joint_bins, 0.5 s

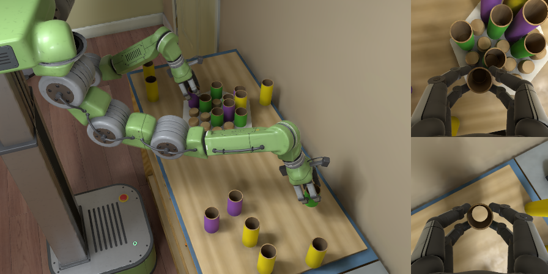R joints 26 30 36 39 152 91 -117, 686 -498 115, 42 -21 -88, -45 -89 0, 31, tips 19 -23 146, 18 25 146, -18 23 146, -18 -21 146. L joints -20 -24 60 86 134 124 -126, 491 63 104, 36 -8 -93, -20 -98 0, 30, tips 19 23 146, 18 -23 147, -18 -23 146, -18 23 146. Torso joints 672. Base. Camera 146 -1099 1165, 22 64 -74, 95 -32 0

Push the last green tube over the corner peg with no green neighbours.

106 44 192 186 109 183 90 30 127 130 127 128 125 127 128 125 127 128 131 126 128 127 151 122 110 154 113 113 128 139 128 128 117 128 128 118 129 128 138 128 128 128 128 128
